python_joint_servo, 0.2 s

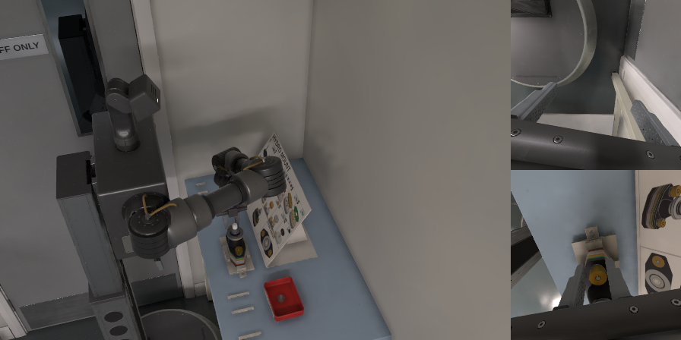R joints 88 -19 -115 99 -69 -4 115, 338 69 942, 0 -6 -100, 100 3 0, 29. L joints -38 10 -10 84 0 -39 2, 71 276 587, 9 -1 -100, 21 98 1, 110. Torso joints 866. Camera 112 -1164 2381, 18 71 -68, 97 -26 -1
right.servo_j([1.529, -0.326, -2.008, 1.721, -1.211, -0.075, 2.007])
right.gripper.move(0.029)
left.servo_j([-0.667, 0.169, -0.182, 1.458, 0.002, -0.683, 0.031])
left.gripper.move(0.110)
torso.move(0.866)

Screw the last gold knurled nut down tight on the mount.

right.servo_j([1.543, -0.263, -2.025, 1.810, -1.140, -0.130, 1.749])
left.servo_j([-0.667, 0.168, -0.182, 1.459, 0.003, -0.684, 0.030])
